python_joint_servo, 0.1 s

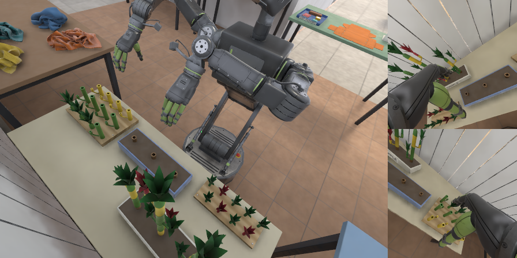R joints 35 116 -29 124 98 -51 25, 368 -417 340, 0 0 -100, 100 0 0, 96, tips 15 -12 123, 21 106 124, 4 106 125, -13 107 122, -28 104 102. L joints 105 6 -81 90 -112 96 -99, 488 -70 380, 0 0 -100, -100 0 0, 96, tips 15 12 123, 21 -106 124, 4 -106 125, -13 -107 122, -28 -104 102. Torso joints 359. Base. Camera 858 199 872, -55 -27 -79, -58 81 13
right.servo_j([0.604, 2.030, -0.499, 2.160, 1.714, -0.885, 0.429])
right.gripper.move(0.096)
right.move_thumb(0.015, -0.012, 0.123)
right.move_index(0.021, 0.106, 0.124)
right.move_middle(0.004, 0.106, 0.125)
right.move_ring(-0.013, 0.107, 0.122)
right.move_little(-0.028, 0.104, 0.102)
left.servo_j([1.835, 0.103, -1.416, 1.572, -1.952, 1.678, -1.724])
left.gripper.move(0.096)
left.move_thumb(0.015, 0.012, 0.123)
left.move_index(0.021, -0.106, 0.124)
left.move_middle(0.004, -0.106, 0.125)
left.move_ring(-0.013, -0.107, 0.122)
left.move_little(-0.028, -0.104, 0.102)
torso.move(0.359)
base.move(0.000, 0.000, 0.000)

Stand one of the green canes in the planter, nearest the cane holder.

right.servo_j([0.601, 2.030, -0.493, 2.164, 1.712, -0.888, 0.435])
left.servo_j([1.834, 0.109, -1.415, 1.577, -1.952, 1.677, -1.723])
base.move(0.013, -0.041, -0.032)
